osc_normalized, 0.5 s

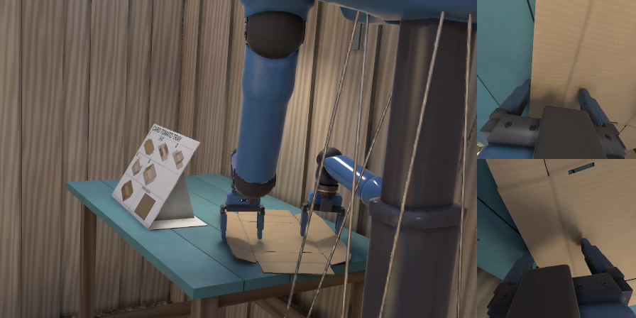R 464 -232 25, 2 3 -100, 45 89 4, 94. L 526 1 24, -1 -3 -100, -37 -93 3, 94. Base. Camera -868 796 527, 86 -48 -17, -47 -88 7

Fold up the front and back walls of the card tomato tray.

[-0.317, 0.310, -0.005, 0.003, -0.012, -0.243, -1.00, 0.013, 0.159, 0.000, -0.003, -0.002, -0.373, -1.00, 0.000, 0.000, 0.000]
